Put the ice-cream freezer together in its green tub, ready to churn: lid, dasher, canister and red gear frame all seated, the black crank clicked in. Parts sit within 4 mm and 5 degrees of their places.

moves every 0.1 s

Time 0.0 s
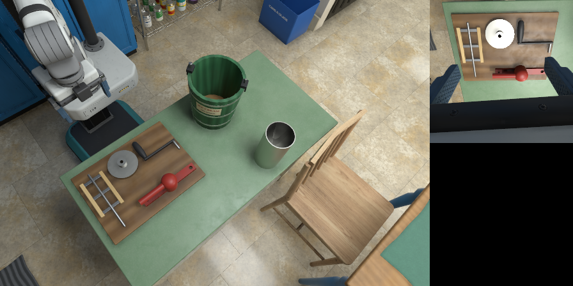C564 R429672357499600501571500571110e382612436

hold
B504500500
B514500500
B525500500
B530500500
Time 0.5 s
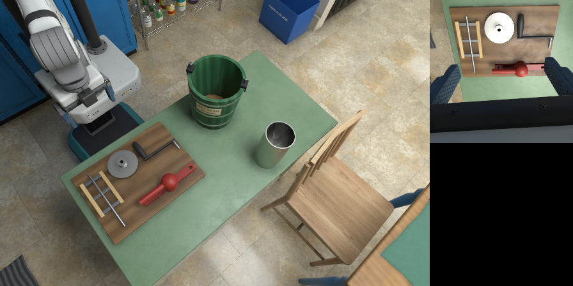C564 R434672351500600501571500571110e386612432

B528500500
B518500500
hold
hold
hold
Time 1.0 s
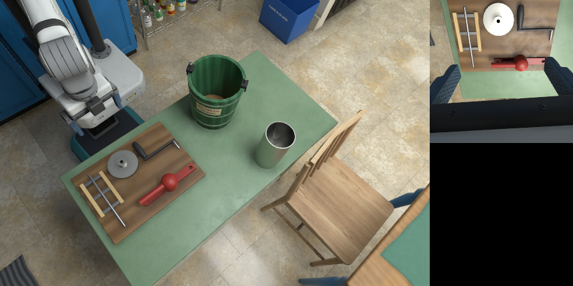C564 R438672347500600501571500571110e391612426

hold
hold
hold
hold
hold
R500498500
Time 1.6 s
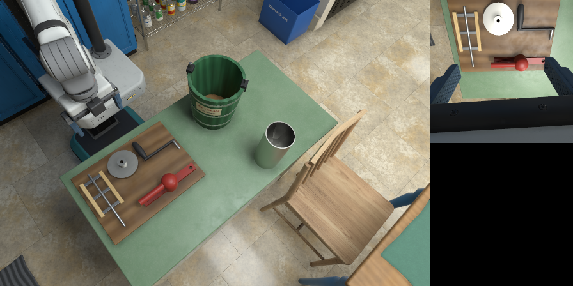C564 R438672347499600501571500571110e391612426

R500494500e500494500
R500487500e500487500
R500481500e500481500
R500476500e500479500
R500474500e500478500
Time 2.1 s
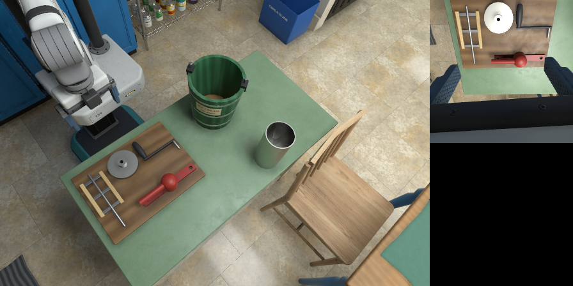C564 R438662347500600501571500571110e391605426

R500475500e500478500
R500477500e500478500
R500478500e500478500
R500479500e500478500
R500479500e500478500
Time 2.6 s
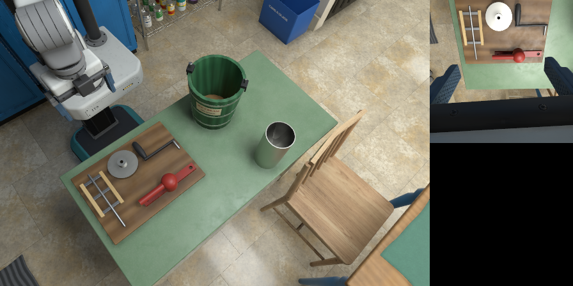C564 R438651347499600501571500571110e391594426

R500478500e500478500
R500478500e500478500
R500479500e500478500
R500479500e500478500
R500478500e500478500
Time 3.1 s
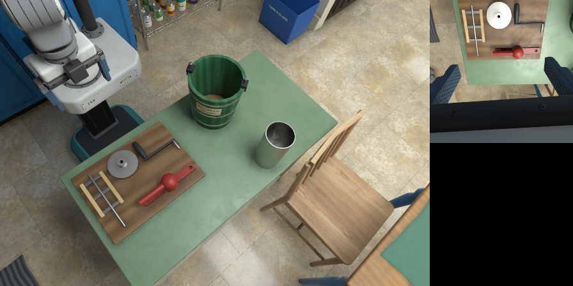C564 R439639347499600501571500571110e391582426

R500480500e500478500
R500486500e500480500
R500493500e500488500
hold
hold
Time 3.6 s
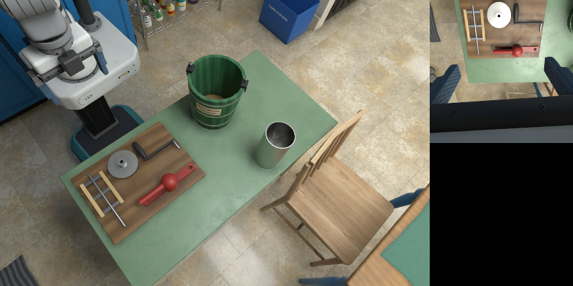C564 R439634347499600501571500571110e391574426

hold
hold
R508503502
R518508503
R532515505
R543519506
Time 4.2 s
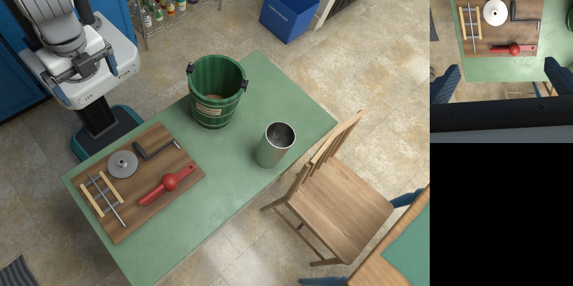C564 R445638348499600501571500571110e393574424

R550522508500500499500
R553523509
R553524509499500498500
R553524508
R554524509499500498500
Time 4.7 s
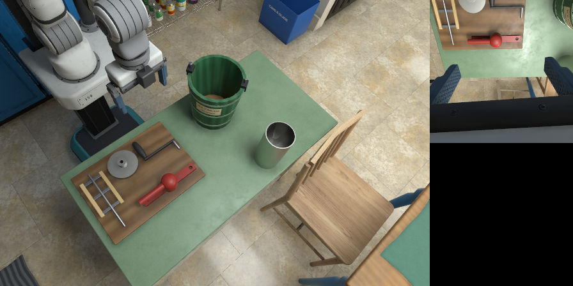C564 R469648352500600500571500571110e404576414

R554524509499500498500
R553524509499500498500
R553524508499500498500
R553524508499500498500
R553524508499500498500
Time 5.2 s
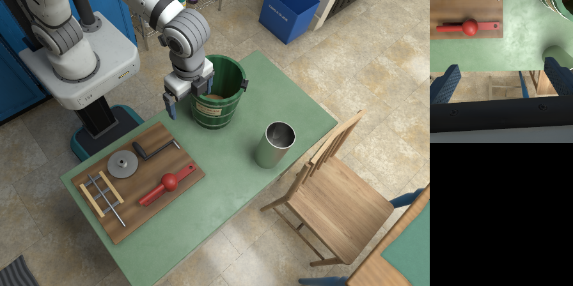C564 R500662357502600498571500571110e423581406

R553524508499500498500
R553525508499500498500
R553525508498500498500
R553525508
R552525508499500498500
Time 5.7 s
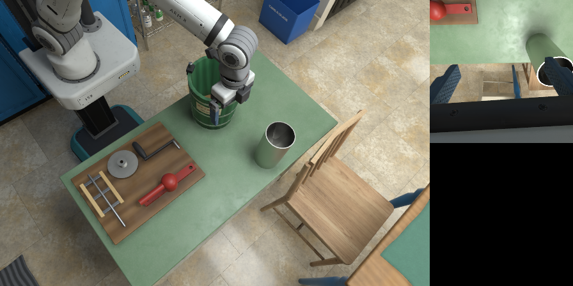C564 R527675361504600495571501571110e444593402

R552526508499500498500
R552526508499500498500
R552526508499500498500
R551527507499500498500
R550527506499500498500
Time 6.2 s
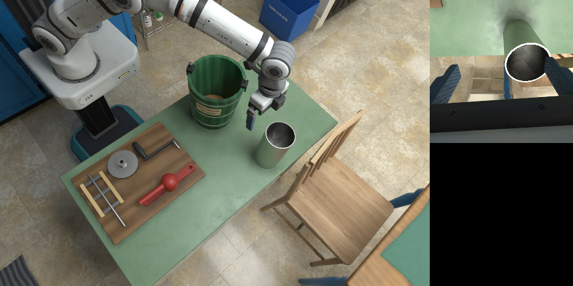C564 R552687364506600494571500571110e465612400

R545527506
R538525505
R526520503
R515514502
R506507500
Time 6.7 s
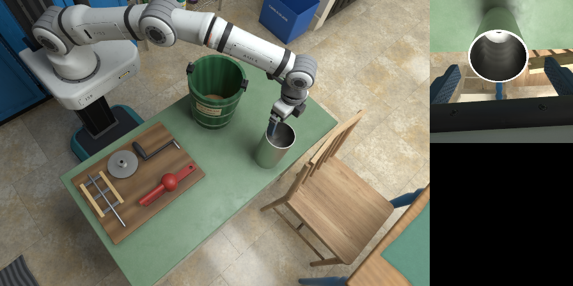C564 R571700367507600493571500571110e479634399

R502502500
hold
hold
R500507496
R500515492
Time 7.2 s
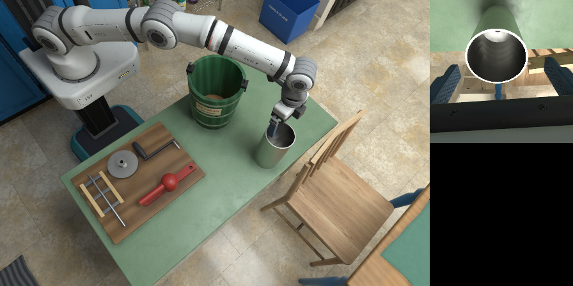C564 R572703366507599493571500571110e480636399

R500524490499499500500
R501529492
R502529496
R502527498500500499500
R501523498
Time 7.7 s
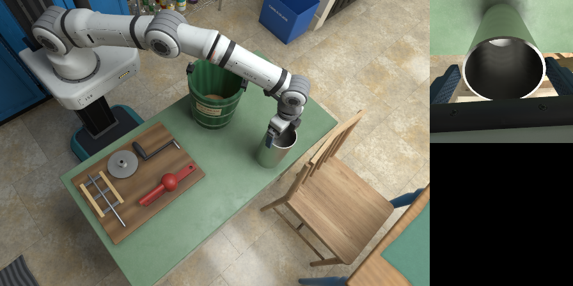C564 R573717363509599493570499571110e481642397

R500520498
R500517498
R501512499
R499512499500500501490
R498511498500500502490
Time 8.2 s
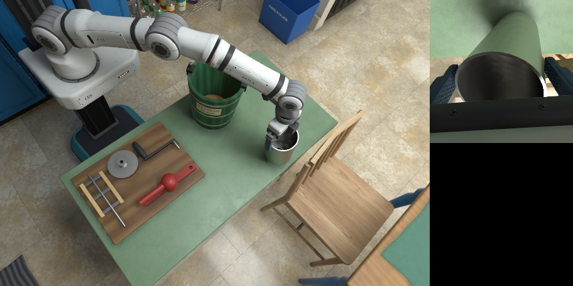C564 R574720363510599493570498571110e482644396

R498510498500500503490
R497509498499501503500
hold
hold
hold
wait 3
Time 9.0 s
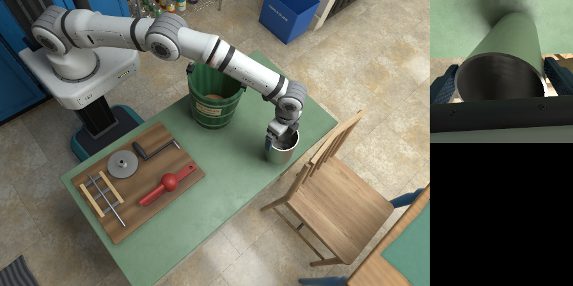C564 R574721363511599494570497571109e482644396

R499504499499500501514
R502501501499499500500
R504500503498499500500
R506499504497499499500
R508499505496498499500
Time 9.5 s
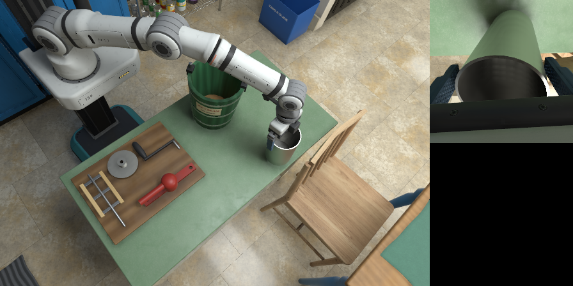C564 R576721364513599492569497572110e482643397

R509499505496498498500
R509501505496498498500
R510501504497498497500
R511502503497497497500
R511502503497497498500
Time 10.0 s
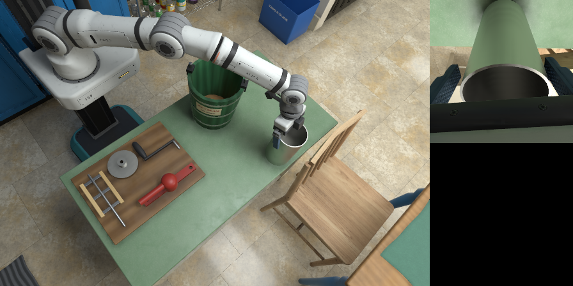C564 R582722366517598487565499576110e484646399

R510502502497498498500
R509502500497499498500
R507502498
R506502498
R504500498
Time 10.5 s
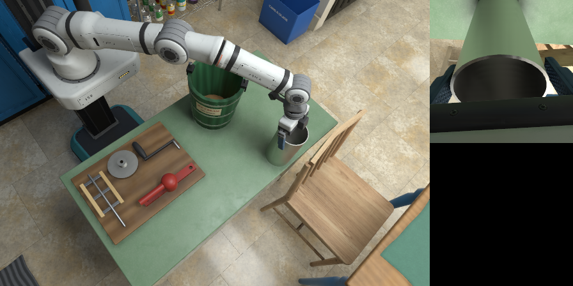C564 R586723366519597484564500577110e486652400

R502500499
hold
hold
R500501498
R499501497500499500480
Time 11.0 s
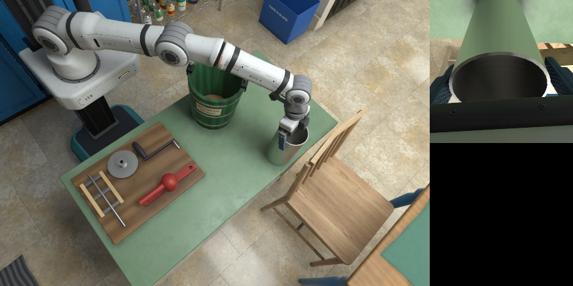C564 R586723365519597484564500577110e486654400

hold
hold
hold
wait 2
R499491500
R498480501
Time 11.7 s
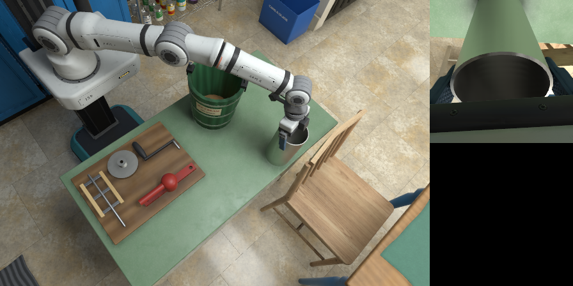C564 R586722365519597484564500577103e486654400

R495463502
R491451503
R487444505
R483444506
R481444508
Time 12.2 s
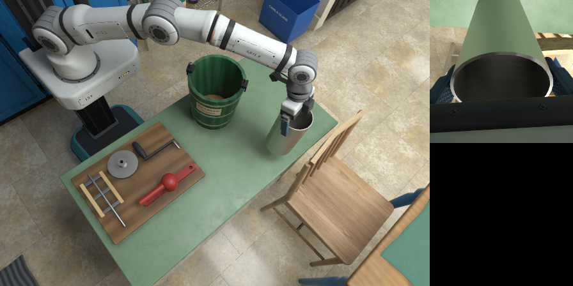C564 R581700367519597484564500577103e480635402

R479445509
R478446511
R476448512
R474450515
R472451517
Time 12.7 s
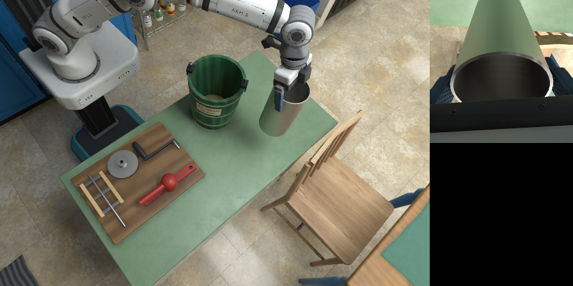C564 R567670374519597484564500577103e468613406

R470454520
R467457523
R464462526
R462467529
R461475533
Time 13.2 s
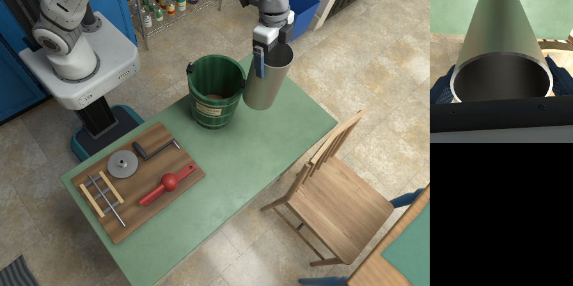C564 R552652385520597484564500577103e449594414

R459482536
R458488538
R458492538
R458499538
R460506537
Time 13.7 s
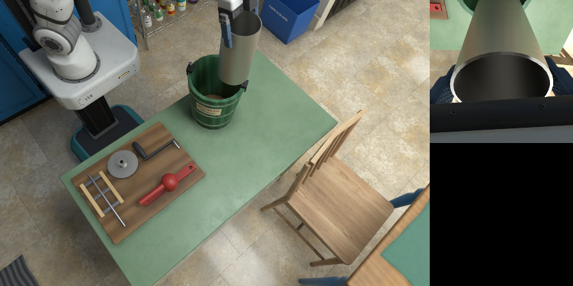C564 R530647405520597483564500577103e427581423

R466516531
R475523522
R487523512
R495517505
R499509501
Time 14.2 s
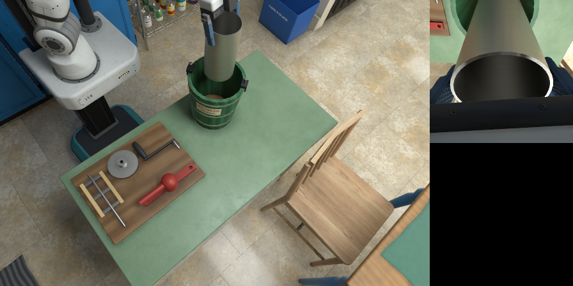C564 R519658415520597484564500577103e417578426

hold
hold
hold
hold
R500507498
R499517497
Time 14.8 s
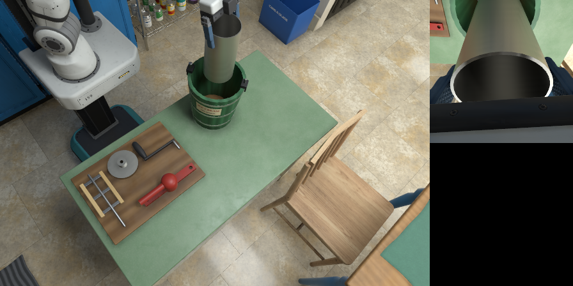C564 R519660414520597484564500577103e418578426

R499531495
R499541494
R499549496
R499552498
R499553500
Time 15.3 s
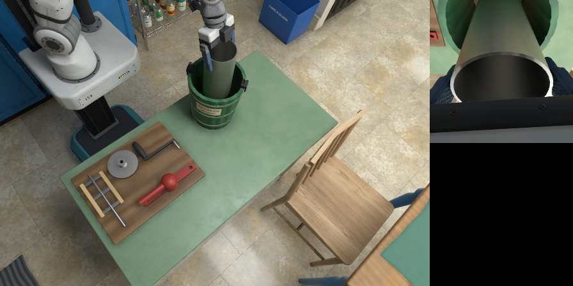C564 R519684412520597484564500577103e425580425

R499553501
R499553501
R500551500
R500543500
R499533500
